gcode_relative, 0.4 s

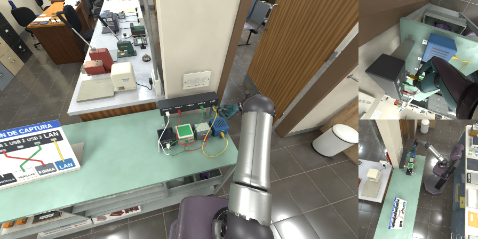R 679 36 1022, 3 100 -3, -3 -3 -100, 1, tips 16 36 124, 16 59 125, 7 46 62, -10 44 55, -22 42 50. Base. Camera 20 165 1685, 63 10 -77, 16 -99 0

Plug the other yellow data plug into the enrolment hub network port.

G91 G1 X5.8 Y3.3 Z0.4 A0.0 B0.1 C1.6 S0.0
